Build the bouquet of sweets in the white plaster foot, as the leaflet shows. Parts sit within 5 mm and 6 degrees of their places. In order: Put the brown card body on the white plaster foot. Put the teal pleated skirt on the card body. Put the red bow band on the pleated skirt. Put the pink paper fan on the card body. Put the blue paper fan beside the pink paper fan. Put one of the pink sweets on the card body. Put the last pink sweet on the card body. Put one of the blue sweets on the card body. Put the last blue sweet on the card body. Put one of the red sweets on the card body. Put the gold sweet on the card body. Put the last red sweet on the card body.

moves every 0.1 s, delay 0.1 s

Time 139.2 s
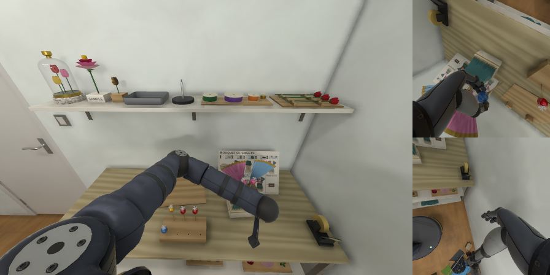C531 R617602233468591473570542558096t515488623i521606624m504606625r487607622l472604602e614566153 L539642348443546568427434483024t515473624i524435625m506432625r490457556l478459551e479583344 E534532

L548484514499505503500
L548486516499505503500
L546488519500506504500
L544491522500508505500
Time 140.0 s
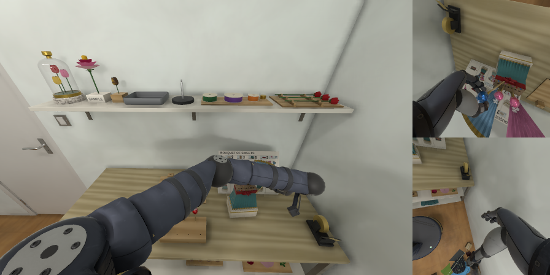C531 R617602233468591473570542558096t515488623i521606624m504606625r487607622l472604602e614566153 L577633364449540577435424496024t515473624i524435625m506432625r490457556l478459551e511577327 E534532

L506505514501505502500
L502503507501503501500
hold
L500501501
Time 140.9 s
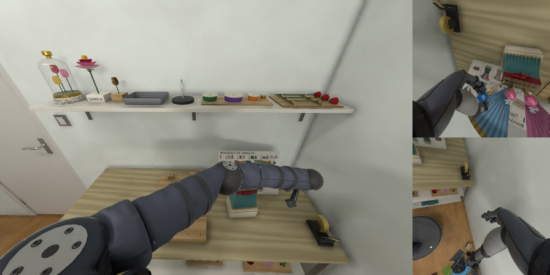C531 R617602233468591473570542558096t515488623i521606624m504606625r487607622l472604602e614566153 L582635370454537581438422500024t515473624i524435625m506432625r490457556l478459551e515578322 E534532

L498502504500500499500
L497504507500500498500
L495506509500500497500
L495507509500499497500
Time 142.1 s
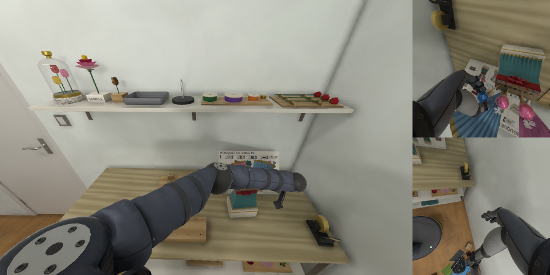C531 R617602233468591473570542558096t515488623i521606624m504606625r487607622l472604602e614566153 L576645375455539580434425500024t515473624i524435625m506432625r490457556l478459551e509583327 E534532

L495508499
L497505499
L498503500
hold
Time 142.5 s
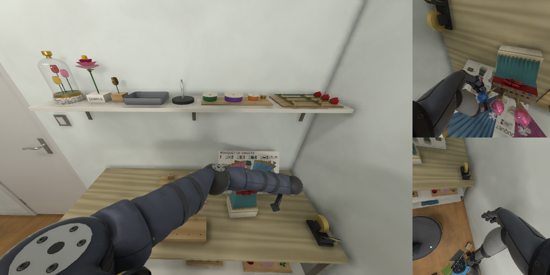C531 R617602233468591473570542558096t515488623i521606624m504606625r487607622l472604602e614566153 L574648375455539580434425500024t515473624i524435625m506432625r490457556l478459551e508585327 E534532

hold
Lt502485496i499507498m500509497
Lt500495499i500502499m500503499
Lt500501500i500499500m500499500
Lt500502500i500498500m500498500
Lt500503500i500497500m500497500
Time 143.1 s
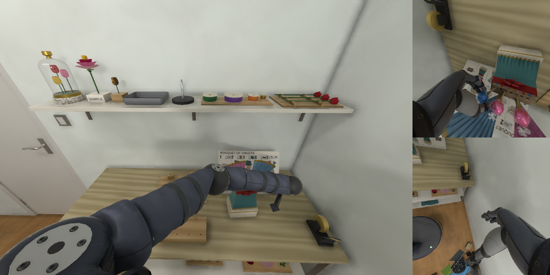C531 R617602233468591473570542558096t515488623i521606624m504606625r487607622l472604602e614566153 L574648375455539580434425500027t515475624i524434625m506431626r490457556l478459551e507585328 E534532

Lt500503500i500496500m500496500
Lm500497500
Li500497500
Lm500501500r500501502l501502503
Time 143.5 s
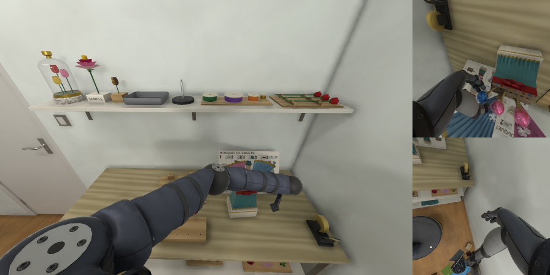C531 R617602233468591473570542558096t515488623i521606624m504606625r487607622l472604602e614566153 L574648375455539580434425500035t515478624i524430625m506427626r490457556l478459551e507585328 E534532

Lr500502506l500502505
Li499499500r500501504l500501504
Ll500500502
Lr500502503l501500502
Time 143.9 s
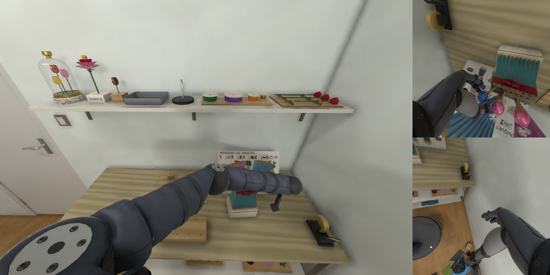C531 R617602233468591473570542558096t515488623i521606624m504606625r487607622l472604602e614566153 L574648375455539580434425500035t515478624i524428625m506428626r490459561l478460556e507585327 E534532

Lt500502500i500499500m500499500r501502504
L500499499
L501498497r500500502l500500502
L504496493
L506494487500500499500r500499501l500500502
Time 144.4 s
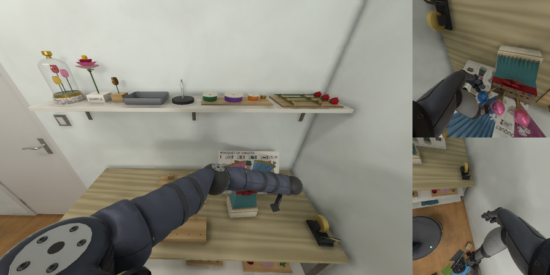C531 R617602233468591473570542558096t515488623i521606624m504606625r487607622l472604602e614566153 L574648375455539580434425500038t514480624i524427625m506427626r491461565l479461558e507585328 E534532

L504494479499499497500r500499501
L499495474498497495500
L487500472497495492500
L473505473496494489500
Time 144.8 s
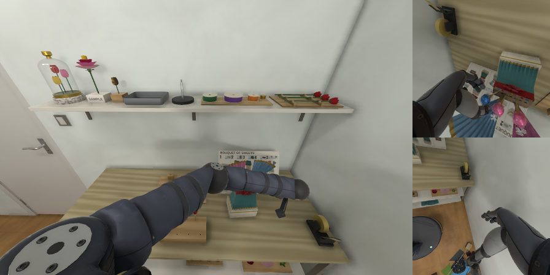C531 R617602233468591473570542558096t515488623i521606624m504606625r487607622l472604602e614566153 L576645366455542579431428500038t514480624i524427625m506427626r490460566l479461560e506585329 E534532

L460508476496493487500
L452510480497492487500
L448511483498492487500
L447511485499492488500
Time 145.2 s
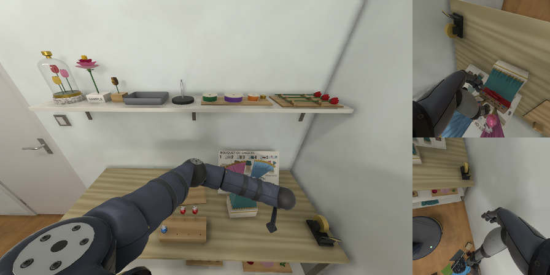C531 R617602233468591473570542558096t515488623i521606624m504606625r487607622l472604602e614566153 L561649356457554572419441496038t514480624i524427625m506427626r490460566l479461560e488589338 E534532

L446511487500493490500
L446512489501493491500e446506505
L446512489501493491500
L446511489502493490500
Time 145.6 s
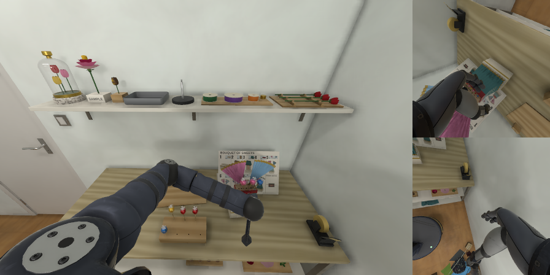C531 R617602233468591473570542558096t515488623i521606624m504606625r487607622l472604602e614566153 L538654350460562568411456488038t514480624i524427625m506427626r490460566l479461560e464593343 E534532

L446511488503494491500
L446511488504494491500
L447511487504493491500
L447512486505493491500e453498486
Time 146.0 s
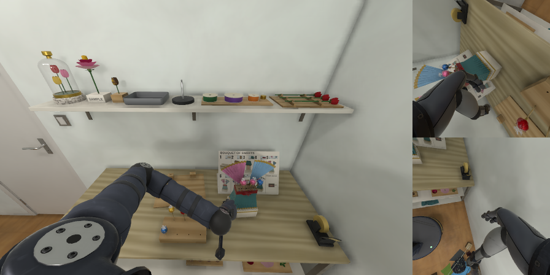C531 R617602233468591473570542558096t515488623i521606624m504606625r487607622l472604602e614566153 L515659346463565567407470478038t514480624i524427625m506427626r490460566l479461560e440595341 E534532

L448512484505494490500
L448511483506494490500
L448511480507493490500
L449512478508493489500
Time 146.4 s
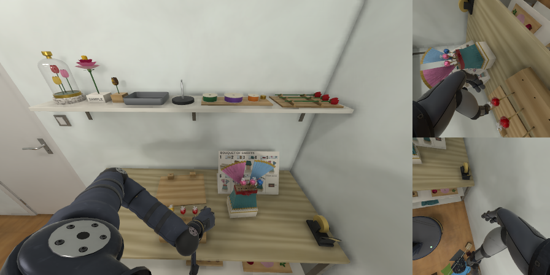C531 R617602233468591473570542558096t515488623i521606624m504606625r487607622l472604602e614566153 L492663340467566568406486468038t514480624i524427625m506427626r490460566l479461560e420594333 E534532

L451512475508494489500e475500481
L453512473509494489500e482504483
L457512470509494488500e487510483
L462511469509494488500
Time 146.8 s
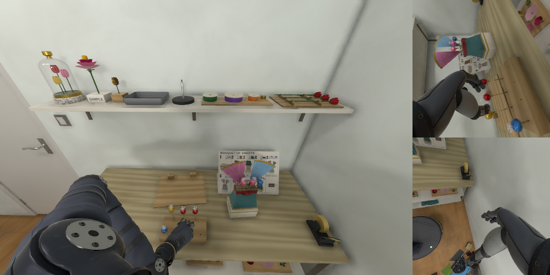C531 R617602233468591473570542558096t515488623i521606624m504606625r487607622l472604602e614566153 L471668330472563572409507458038t514480624i524427625m506427626r490460566l479461560e408594325 E534532

L470509473508495491500
L478507479507497493500
L487504488504498496500e496509488
L495502494502499498500e495504491
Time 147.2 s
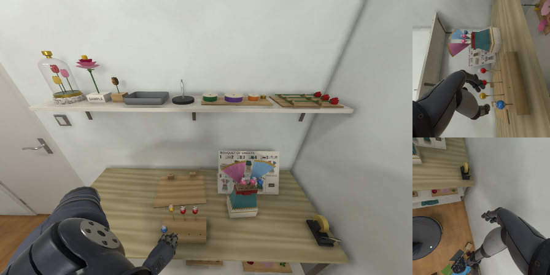C531 R617602233468591473570542558096t515488623i521606624m504606625r487607622l472604602e614566153 L457672319476559577415525455038t514480624i524427625m506427626r490460566l479461560e405600319 E534532

L498501498
hold
hold
L500501501t501503500i500497500m500497500
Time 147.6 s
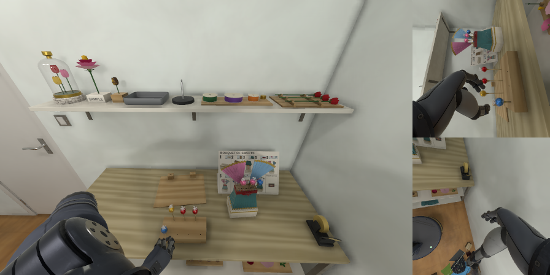C531 R617602233468591473570542558096t515488623i521606624m504606625r487607622l472604602e614566153 L456672317477558578415528454038t514480624i524427625m506427626r490460566l479461560e404601316 E534532

L499502502
L498504506i500497500
L497508510t500501500
L495512515499499500500
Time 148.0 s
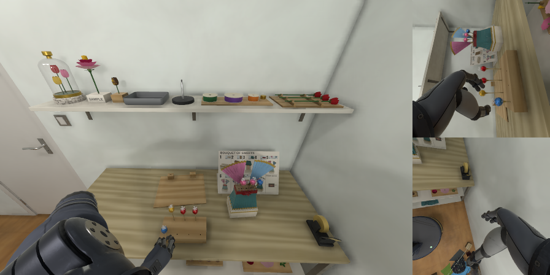C531 R617602233468591473570542558096t515488623i521606624m504606625r487607622l472604602e614566153 L455674319477558578415527454044t515483624i524424625m506424626r490460566l479461560e404601316 E534532

L494515519
L493516522
L493517522
L493517521
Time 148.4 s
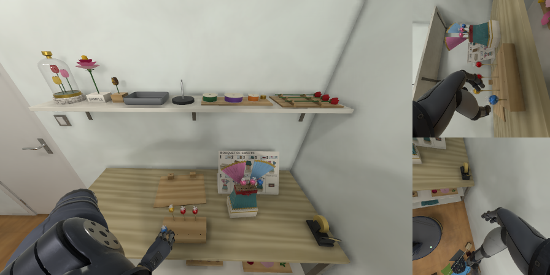C531 R617602233468591473570542558096t515488623i521606624m504606625r487607622l472604602e614566153 L453680327476559577416527453044t515483624i524424625m506424626r490460566l479461560e404600317 E534532

L493516520
L494513518
L495511515
L497508511
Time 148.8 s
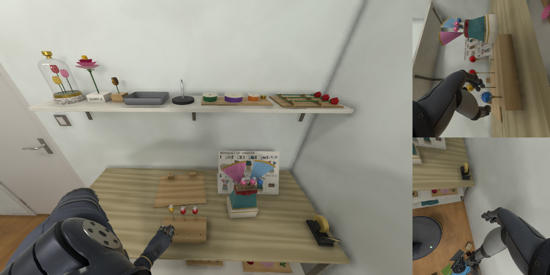C531 R617602233468591473570542558096t515488623i521606624m504606625r487607622l472604602e614566153 L450687335476559577416527453044t515483624i524424625m506424626r490460566l479461560e404600318 E534532

L498505507
L499503504
hold
hold
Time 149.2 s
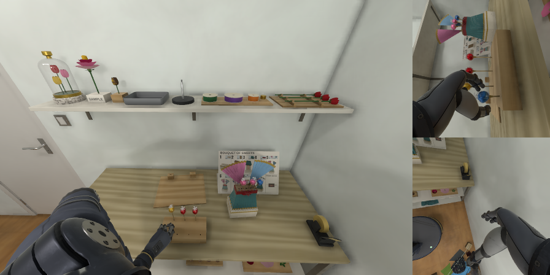C531 R617602233468591473570542558096t515488623i521606624m504606625r487607622l472604602e614566153 L449689338476559577416527453044t515483624i524424625m506424626r490460566l479461560e405600319 E534532

hold
L499500500
Lt500495500i500504500m500505500
Li500505500m500506500
Lt500495500i500505500m500506500
Lt500495500i500505500m500506500
